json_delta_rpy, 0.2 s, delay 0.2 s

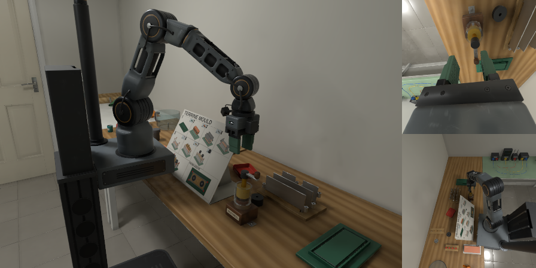R 291 -362 1078, 0 -1 -100, 99 13 0, 45. Base. Camera -201 -940 1364, 49 82 -31, 86 -51 2

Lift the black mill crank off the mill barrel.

{"arm": {"position": {"x": 0.4, "y": -0.3, "z": 0.1}, "rotation": {"roll": 0.0, "pitch": 0.1, "yaw": -0.1}}}
